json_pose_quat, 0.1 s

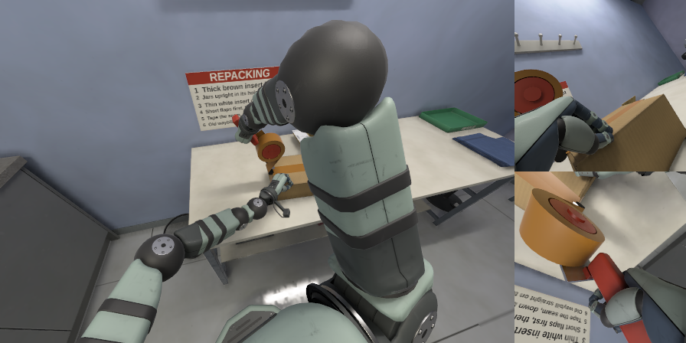R 627 -280 301, 89 -41 -21, -1 43 -90, 0, tips 14 38 101, 17 44 104, 4 25 71, -7 19 67. L 444 -376 115, 7 -76 -64, -56 50 -66, 0, tips 12 -33 104, 17 -40 105, 3 -45 105, -11 -49 102. Base. Head -30 46. Camera 123 -40 647, 60 -34 -72, -49 -87 0
{"right": {"position": [0.627, -0.280, 0.301], "rotation": [0.437, -0.282, 0.725, -0.451], "gripper": 0.000, "thumb": [0.014, 0.038, 0.101], "index": [0.017, 0.044, 0.104], "middle": [0.004, 0.025, 0.071], "ring": [-0.007, 0.019, 0.067]}, "left": {"position": [0.444, -0.376, 0.115], "rotation": [0.091, 0.279, -0.862, 0.413], "gripper": 0.000, "thumb": [0.012, -0.033, 0.104], "index": [0.017, -0.040, 0.105], "middle": [0.003, -0.045, 0.105], "ring": [-0.011, -0.049, 0.102]}, "base": [0.000, 0.000, 0.000], "head": [-0.516, 0.802]}

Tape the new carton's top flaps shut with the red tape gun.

{"right": {"position": [0.630, -0.275, 0.298], "rotation": [0.424, -0.295, 0.721, -0.462], "thumb": [0.014, 0.050, 0.095], "index": [0.017, 0.031, 0.098], "middle": [0.005, 0.024, 0.067], "ring": [-0.007, 0.018, 0.061]}, "left": {"position": [0.444, -0.376, 0.108], "rotation": [0.091, 0.281, -0.864, 0.407], "thumb": [0.014, -0.040, 0.102], "index": [0.017, -0.036, 0.103], "middle": [0.003, -0.040, 0.105]}}
